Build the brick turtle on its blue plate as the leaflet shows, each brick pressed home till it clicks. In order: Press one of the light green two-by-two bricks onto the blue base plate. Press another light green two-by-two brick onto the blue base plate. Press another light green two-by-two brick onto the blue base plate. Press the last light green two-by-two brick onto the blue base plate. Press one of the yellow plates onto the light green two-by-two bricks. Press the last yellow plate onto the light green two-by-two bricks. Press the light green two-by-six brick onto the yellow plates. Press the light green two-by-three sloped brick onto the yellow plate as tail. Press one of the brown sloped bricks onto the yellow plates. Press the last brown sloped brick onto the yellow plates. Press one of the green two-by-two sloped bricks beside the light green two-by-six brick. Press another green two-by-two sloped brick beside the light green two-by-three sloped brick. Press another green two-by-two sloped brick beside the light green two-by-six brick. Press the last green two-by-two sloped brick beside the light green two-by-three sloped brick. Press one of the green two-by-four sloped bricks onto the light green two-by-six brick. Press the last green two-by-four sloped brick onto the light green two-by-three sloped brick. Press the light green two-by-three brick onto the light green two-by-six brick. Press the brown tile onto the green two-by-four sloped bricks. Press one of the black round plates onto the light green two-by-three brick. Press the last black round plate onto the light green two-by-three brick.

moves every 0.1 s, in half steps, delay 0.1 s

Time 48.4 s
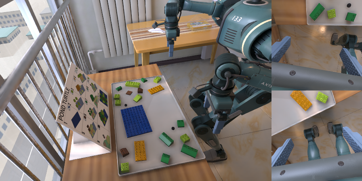C540 R535611469500600500506500600110e556568541 L554619350500600500505500600110e624585333

hold
B505501496
B518502487
B534502475
B546503466
B550503462
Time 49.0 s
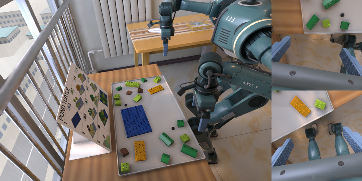C540 R523611476500600500512500599110e548568546 L535619355499600500512500599110e604585334

B545503466
B534503474
B517502487
hold
hold
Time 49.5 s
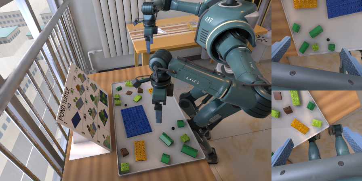C540 R509611485500600500520500598110e539568553 L511620364500600500520500598110e578585337

hold
hold
hold
hold
R504500517 L516492499500492500460
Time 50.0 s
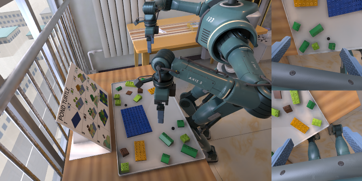C540 R510611485500600500520500598110e540568552 L512619364500600500519500598109e579585337

R508500538 L535488499500486500460
R512500559 L558500498500478500460e543542501
R514500574 L574520497500474500460e560554504
R517500586 L579544497500472500460
R518500595 L576564496500472500466
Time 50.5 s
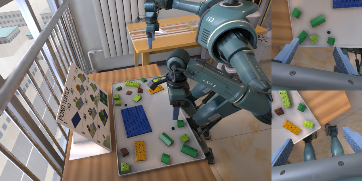C540 R513611501499600500520501598110e547570567 L527623363499600500500500600068e592596338

R518498598 L563582498500472500500
R518500598 L549592499502472499500
R520500597 L535598499501472497500
R521500599 L526598500500472500500
R518500591 L516588499500472500500e535536525
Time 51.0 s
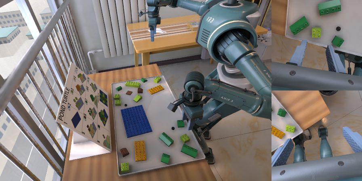C540 R519611530499600499520501598110e563573586 L540650363500600500471500596043e611607344

R515500578 L507572500500474500500e521536522
R511500565 L502554499500478500500
R509500547 L502536499500484500500
R505500526 L500518500500492500500
L500506500
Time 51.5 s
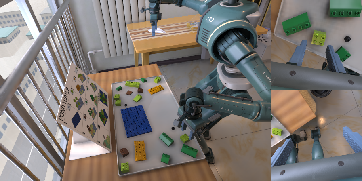C540 R521611543499600500520501598110e573574593 L541661363500600500457500590043e614612348

hold
hold
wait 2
L493510500
L487522501499500498500
L489530502
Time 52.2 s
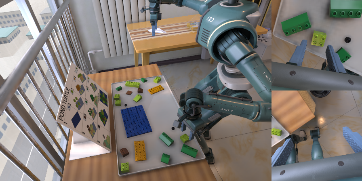C540 R521611542500600500520500598110e573574593 L540662363500600500457500590043e613612347

L496530500
L500524500
L500518500
hold
hold
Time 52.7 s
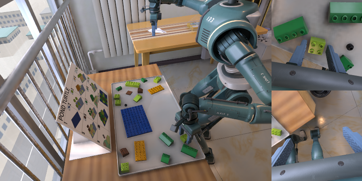C540 R521611542500600500520500598110e573574593 L539669363501600500457501590043e612613347

L500500500
hold
L500500500502500499460
L500500500502500499460
L500500500500500500460
L500500500500500500467
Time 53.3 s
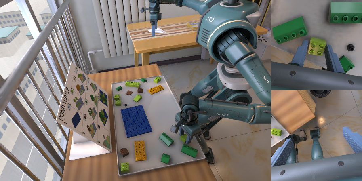C540 R521611542500600500520500598110e573574593 L539669363501600500457500590031e612613347

hold
hold
L500496500
L495482503
L488468508500504500500
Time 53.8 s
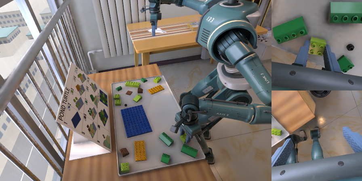C540 R521611542500600500520500598110e573574593 L539667363501600500457500590030e612613347

L470458517500508500500
L447458529500510500500
L429466541500508500500e403464467
L419476547500508500500
R500500500 L417486549500508500500
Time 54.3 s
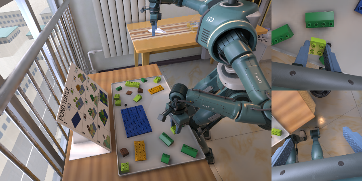C540 R521611542500600500520500598110e573574593 L524658372501600500464501593030e591605340

L420494546500508500500
L435500539503508501500
L451504527
L459508522501502502500e405356533
L457508523500504500500
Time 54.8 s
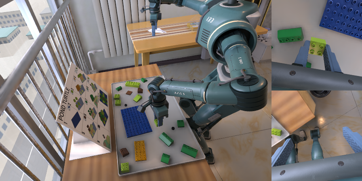C540 R521611542499600500520500598110e573574593 L507657380501600499469501595030e563571342

L455516529502506499500
L448522531503508501500
L457526525501508502500
L475526516501506502500
L490520506
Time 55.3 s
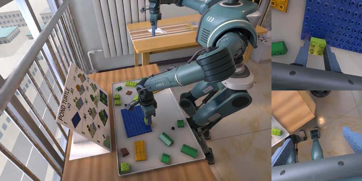C540 R521611542500600500520500598110e573574593 L496663387501600500475500597030e545563353

L497508502500502500500
hold
hold
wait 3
L502500499
hold
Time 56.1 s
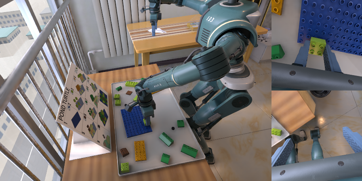C540 R521611542500600500520500598110e573574593 L496664387501600500476500597030e544563353

hold
hold
L498502501501500502500
L495504503500502504500
L496506500
L497506499
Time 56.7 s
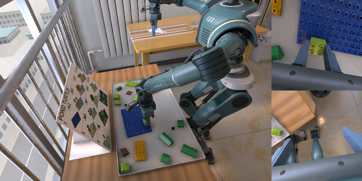C540 R521611542500600500520500598110e573574593 L495665387499600500477500597030e544563353

L497508499
L497510499
L500516500
L500524500e488500510
L500522500e489500509
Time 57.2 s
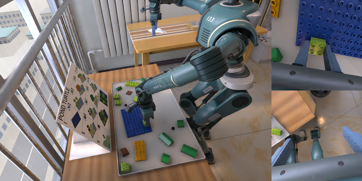C540 R521611543499600500520500598110e573574593 L495666387499600500477500597030e542563355

Le493500507
L502512499
L502504499e498492504
L502502499e498492504
hold
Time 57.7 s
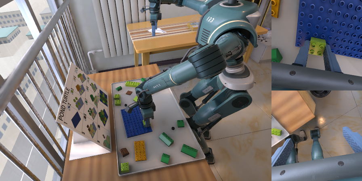C540 R521611542499600500520500598110e573574593 L495666387499600500477500597030e541562356

hold
hold
L500502500502500499510
hold
hold
hold
